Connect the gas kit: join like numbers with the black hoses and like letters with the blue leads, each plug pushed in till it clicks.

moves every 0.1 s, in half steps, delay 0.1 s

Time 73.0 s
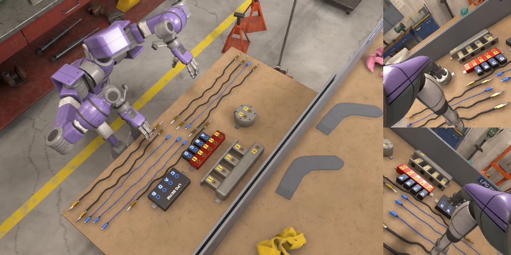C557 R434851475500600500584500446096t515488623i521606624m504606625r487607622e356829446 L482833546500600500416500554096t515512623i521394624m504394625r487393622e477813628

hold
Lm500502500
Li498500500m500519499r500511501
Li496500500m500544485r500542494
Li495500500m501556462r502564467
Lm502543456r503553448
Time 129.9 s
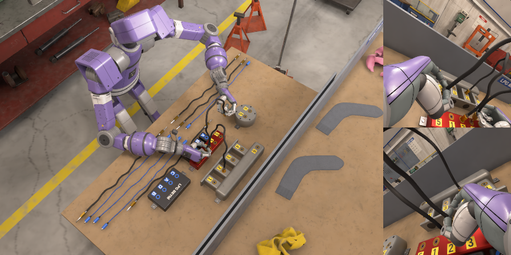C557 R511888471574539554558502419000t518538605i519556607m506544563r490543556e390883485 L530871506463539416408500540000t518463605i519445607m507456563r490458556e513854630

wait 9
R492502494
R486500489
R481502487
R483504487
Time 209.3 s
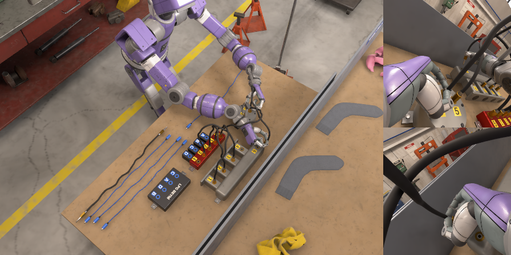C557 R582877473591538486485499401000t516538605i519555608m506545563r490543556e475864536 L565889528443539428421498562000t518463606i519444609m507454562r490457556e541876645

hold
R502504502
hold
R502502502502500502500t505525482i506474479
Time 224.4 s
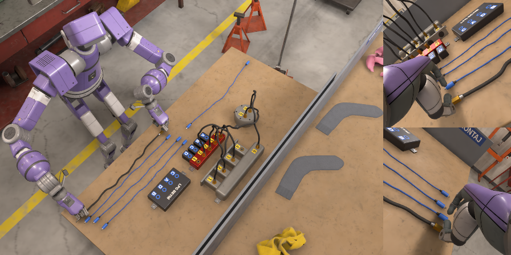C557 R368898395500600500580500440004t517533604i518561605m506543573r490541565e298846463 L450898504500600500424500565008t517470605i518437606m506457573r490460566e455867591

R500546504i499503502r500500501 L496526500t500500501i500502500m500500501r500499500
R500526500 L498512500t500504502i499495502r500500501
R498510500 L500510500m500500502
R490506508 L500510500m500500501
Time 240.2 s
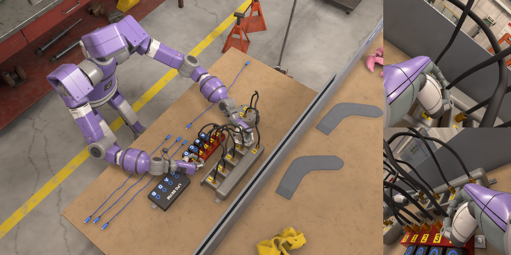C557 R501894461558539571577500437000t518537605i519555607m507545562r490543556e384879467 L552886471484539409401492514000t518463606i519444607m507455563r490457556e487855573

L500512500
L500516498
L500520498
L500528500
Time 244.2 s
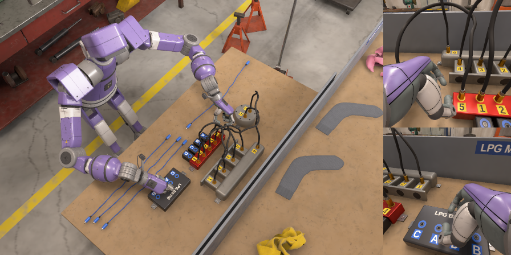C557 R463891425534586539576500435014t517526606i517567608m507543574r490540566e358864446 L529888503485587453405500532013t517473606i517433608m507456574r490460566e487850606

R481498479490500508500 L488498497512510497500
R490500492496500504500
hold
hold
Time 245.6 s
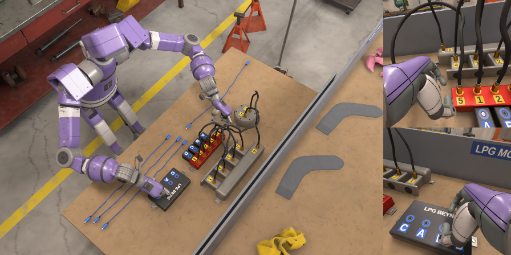C557 R459891421529589534576500435014t517526606i517567608m507543574r490540566e356861444 L526888503484590460407500537013t517473606i517433608m507456574r490460566e488848604

R498500498 B492488500
B488481500
B485476500
B482471500
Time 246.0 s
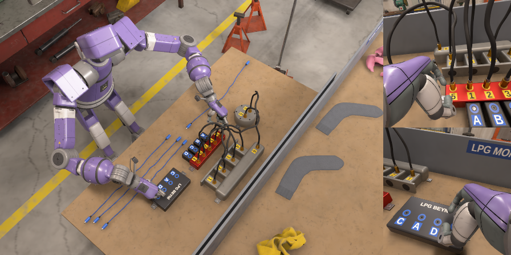C557 R452891419529589534576500436014t517526606i517567608m507543574r490540566e351861442 L520888501484590460407500537013t517473606i517433608m507456574r490460566e483848603

B480468500
B478466500
B478465500
B479466500
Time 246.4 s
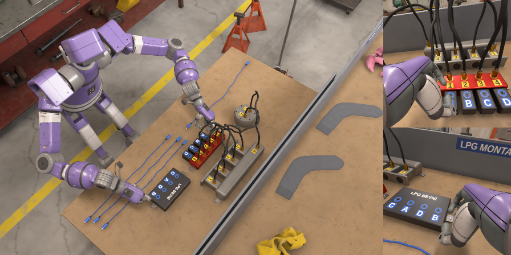C557 R436891413529589534576500435014t517526606i517567608m507543574r490540566e335861437 L504888496484590460407500537013t517473606i517433608m507456574r490460566e468848597

B480468500
B482472500
B485476500
B488480500
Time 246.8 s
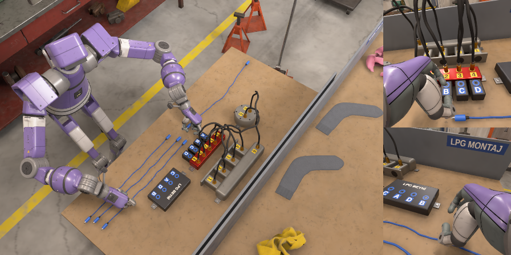C557 R421891408529589534576500435014t517526606i517567608m507543574r490540566e320861432 L488888490484590460407500537013t517473606i517433608m507456574r490460566e452848592

L502502500 B491486500
B495493500
hold
hold
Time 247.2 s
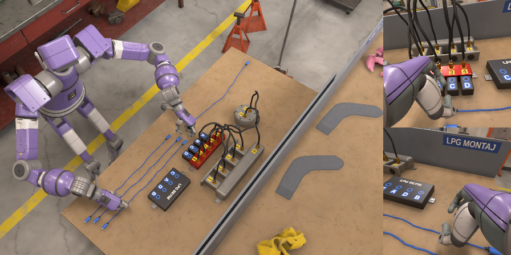C557 R415891406529589534576500435014t517526606i517567608m507543574r490540566e312861429 L482888488484590460407500537013t517473606i517433608m507456574r490460566e445848590

hold
hold
hold
hold
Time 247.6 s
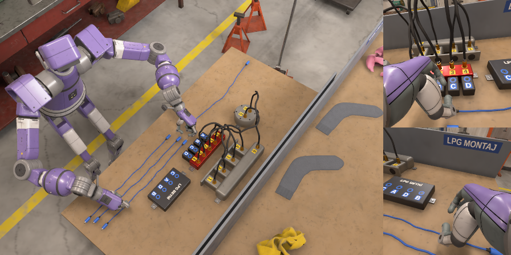C557 R415891406529589534576500435014t517526606i517567608m507543574r490540566e313861430 L483888489484590460407500537013t517473606i517433608m507456574r490460566e445848590

hold
R494500494498500502500 L496500498504502498500
R487498483494500506500 L492500494508506496500
R475498471488498509500 L487500487512510495500
R468496459483498513500 L481502483518514493500
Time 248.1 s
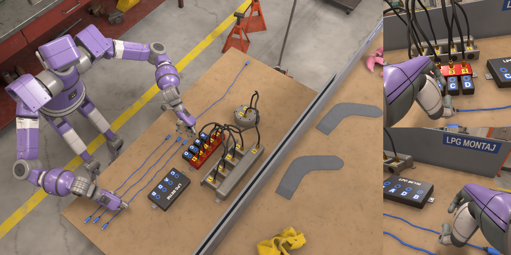C557 R414891405527591533576500435014t517526606i517567608m507543574r490540566e312861429 L482888488485592463408500539013t517473606i517433608m507456574r490460566e445848589

R460496450479498517500 L475500477523516489500
R456496446477498519500 L473502471525518487500
R456496444477498519500 L474502465525520485500
R458494444479498519500 L474502463523518485500
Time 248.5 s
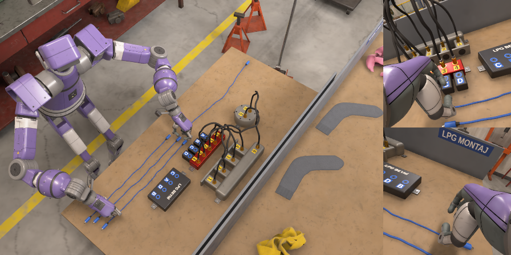C557 R405890394516597519577500437014t517526606i517567608m507543574r490540566e310856427 L478888484488597479413500549013t517473606i517433608m507456574r490460566e447848581

R462496448479500517500 L476502463521518487500
R468496457481500515500 L479502469519516489500
R473498467485500511500 L483502475514512491500
R485498479492498508500 L491502484508506492500
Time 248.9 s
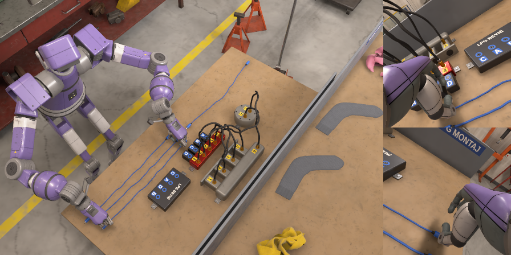C557 R397889382503600504578500437014t517526606i517567608m507543574r490540566e308852425 L473889477497600496420500561013t517473606i517433608m507456574r490460566e448847570

R492498490 L496500492
R498498498498500502500
hold
hold
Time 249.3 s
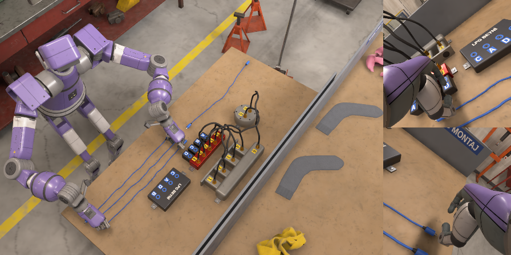C557 R394889379500600500578500438014t517526606i517567608m507543574r490540566e308851425 L472889475500600500422500563013t517473606i517433608m507456574r490460566e448847566

R504528510t500503500i500497500
R507556520t500503499i500497499
R509574524t501510496i502491496m500500498r500501498
R509576522t500501499i500498499m499500500r500501500
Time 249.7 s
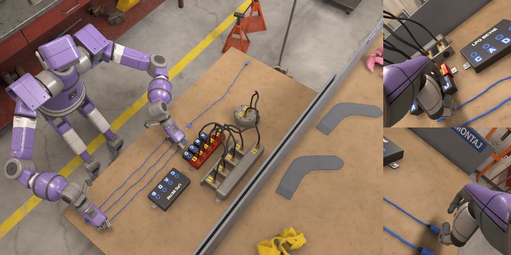C557 R395895381499600500578501438011t517528606i517565607m507543574r490540566e308854426 L472889475500600500422500563013t517473606i517433608m507456574r490460566e448847566

R503568516t501508497i501492497m500500498r500500498 L500500500500502500500
R502548506t500496503i499501503m500500502r500499501
R500530500t500501502i500498502
R500518500t500500502i500498502
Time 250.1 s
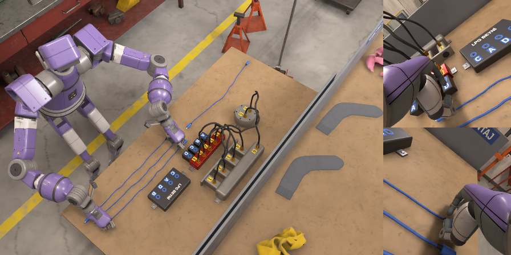C557 R396909385499600500578500438002t518535604i519559605m506543572r490540564e308860429 L472889475500600500423500563013t517473606i517433608m507456574r490460566e448847566

Rt500503501i501496501
R500502500t500504500i501495500
Rt500504500i500496500
Ri500495500
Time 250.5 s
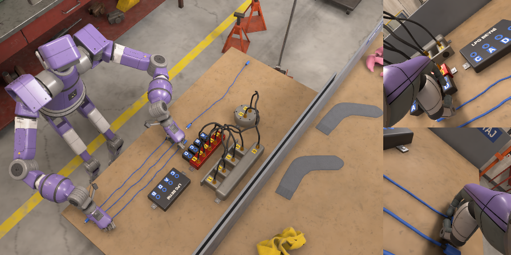C557 R396911385500600500578500438000t518535607i519556608m506543574r490540566e308860429 L472889475500600500423500563013t517473606i517433608m507456574r490460566e448847566

Rt500502498i500497498m500500499
Rt501511493i502489493m500500497r500501498
R498498500t503520486i505481486r500500497
R500492500t503521486i504480486m500500497
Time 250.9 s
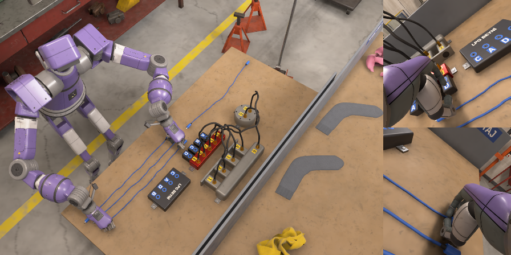C557 R396911385500600500578500438000t518537606i519554607m507543573r490540565e308860429 L472889475500600500423500563013t517473606i517433608m507456574r490460566e448847566

Rm500500497r500500497
Rt502517490i503485490m500500497r500500497
Rt502513493i502488493m500500497
Rt501509495i501491495m500500497r500501497
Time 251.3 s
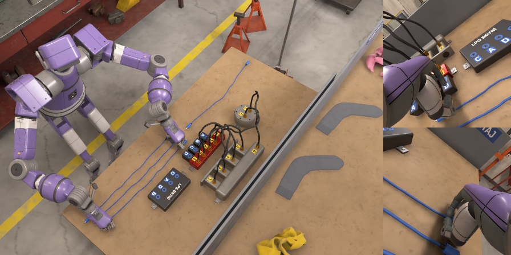C557 R396910385499600500578500438000t517538605i519553606m507543569r490540561e308860429 L472889475500600500423500563013t517473606i517433608m507456574r490460566e448847566

R498498498i502491495m500500497
R494498494t501510495m500500497r500501497
R491498488e492490496
R481500477m500501497r500501498
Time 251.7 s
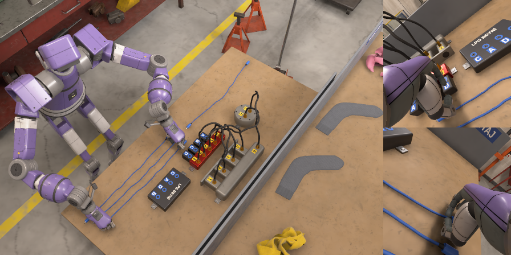C557 R396910384500600500578500438000t517537606i519553607m507543566r490541558e308860429 L472889475500600500423500563013t517473606i517433608m507456574r490460566e448847566

R472498465
R468498461
R468498461
R470498463
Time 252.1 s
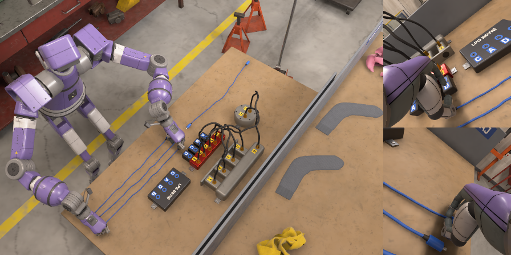C557 R390910378499600500578500438000t517537606i519553607m507544563r490542556e306857428 L472889475500600500423500563013t517473606i517433608m507456574r490460566e448847566

R472498465
R477498473500502500500
R485500481
R492500492
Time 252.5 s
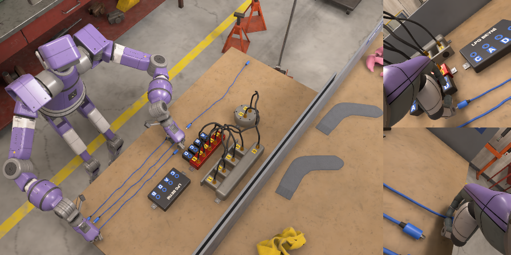C557 R384909370500600500578500437000t517537606i519553607m507544563r490542556e304856427 L472889475500600500423500563013t517473606i517433608m507456574r490460566e448847566

hold
hold
hold
L488526495500502500500
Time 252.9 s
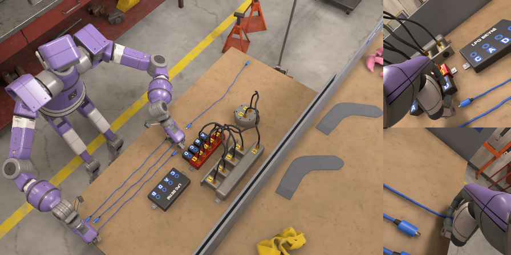C557 R383909369500600500578500437000t517537606i519553607m507544563r490542556e304855427 L472889475500600500423500563013t517473606i517433608m507456574r490460566e448847566

L478554489500504500500t501494498i501506498m500500499r500500499e492520496
L477572487500506500500t500498500i500502500m499500500r500499500e488526493
L479576487500506500500t501495498i501505498r500500499e486532493
L484568493500504500500t501488496i502511495m500500497r500500497e486530493
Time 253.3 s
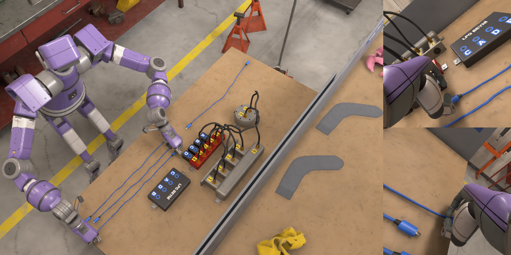C557 R383909369500600500578500437000t517537606i519553607m507544563r490542556e304855427 L468901473500600500425500566009t518470605i518436607m506456573r490460566e446850565

L494550498500502500500t500498501i500502501m500500501r500501500e490520498
R500498498 L500528500t500500502i500502502r500500501
L500518500t499502503i499501504
L500508500
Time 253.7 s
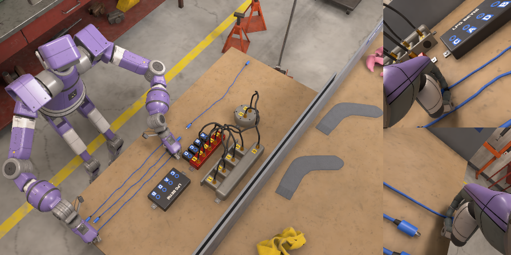C557 R383909369500600500578500437000t517537606i519553607m507544563r490542556e304855427 L466910472500600500426500567002t518466606i518441607m506457574r490460566e444855564

Lt500497500i501505500
Lt501496498i501504498
Lt501487493i502511493m500500497r500500497
Lt503480487i504517487
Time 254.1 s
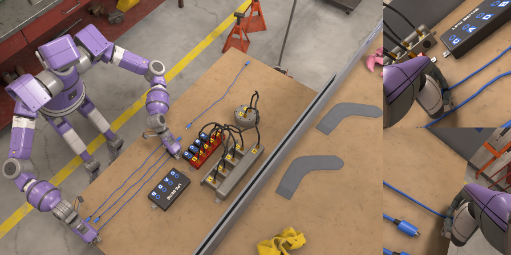C557 R383909369500600500578500437000t517537606i519553607m507544563r490542556e304855427 L466911472500600500426500567000t518464606i519444607m506457574r490460566e444855564

Lt502482489i504516490m500500497r500500497
L500496500i503515491m500500497r500500497
L500490500m500500497r500500497
Li503516490m500500497
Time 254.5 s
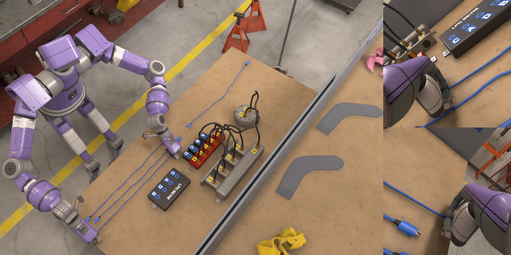C557 R384909369500600500578500437000t517537606i519553607m507544563r490542556e304855427 L466910472500600500426500567000t518460604i519446607m506457570r490460562e444856564

Lt502484490m500500497r500499497
hold
Lt502483490i503517489m500500497r500499497
hold
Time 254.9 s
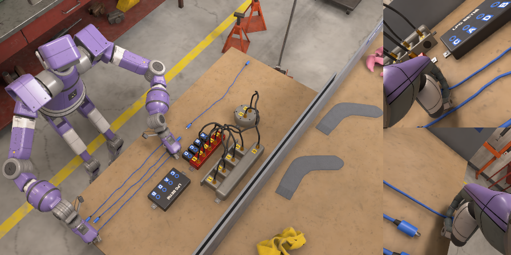C557 R384909369500600500578500437000t517537606i519553607m507544563r490542556e304855427 L466910472500600500426500567000t518460605i520446607m506457567r490459559e444855564

Li503517488m500500497r500499498
hold
L500504498
Lt502484490i503515489m500499500
R500500500 Lt501494497i501506495m500500504r500501504
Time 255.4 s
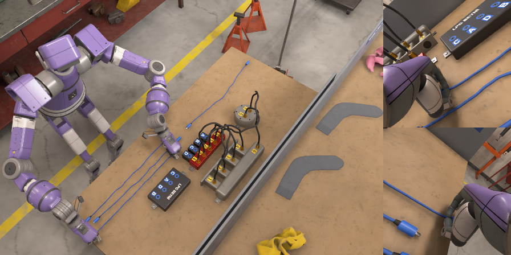C557 R384909369500600500578500437000t517537606i519553607m507544563r490542556e304855427 L466910472500600500426500567000t518460605i519446608m506457564r490458556e444855564

Lt500505501i499494499m500500509r500501505
Lt500510503i499490500r500501505
Lt500512503i499489500m500500506r500501506
Lt500509501i499493501r500501505
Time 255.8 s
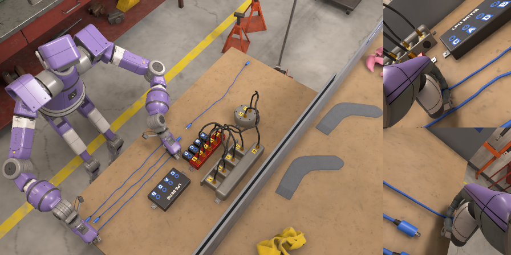C557 R383909369500600500578500437000t517537606i519553607m507544563r490542556e304855427 L466910472500600500426500567000t518464606i518441607m506457571r490459561e444855564

Lt500503499m500500502
Lt500499499i500501501
Li500501500
hold
